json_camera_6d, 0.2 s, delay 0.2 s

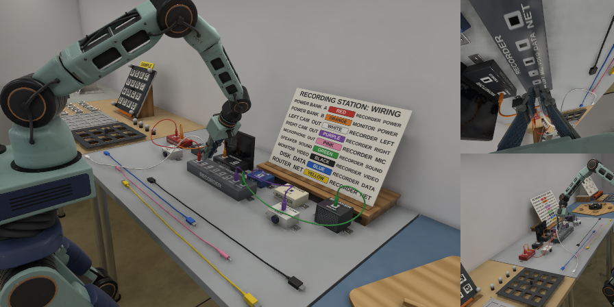R -82 0 1196, -39 59 71, -76 23 -61, 12. Base. Camera 533, 3 -93 -37
{"arm": {"position": [-0.082, 0.000, 1.196], "rotation": [0.521, 0.773, -0.361, -0.760, 0.228, -0.609], "gripper": 0.012}, "base": [0.000, 0.000, 0.000]}

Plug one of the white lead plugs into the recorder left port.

{"arm": {"position": [-0.083, 0.009, 1.198], "rotation": [0.515, 0.776, -0.364, -0.760, 0.216, -0.614], "gripper": 0.000}, "base": [0.000, 0.000, 0.000]}
